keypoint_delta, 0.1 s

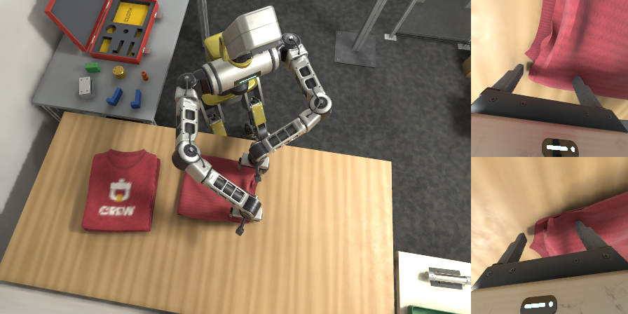R 46 1296 242, -8 100 1, -98 -8 16, 97. L 82 1297 454, -7 100 1, -98 -7 17, 98. Base. Camera 2104, 1 93 37, 100 -1 0

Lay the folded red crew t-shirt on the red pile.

R499510500500500499500500499 L500510500500500500500500500 B500500500
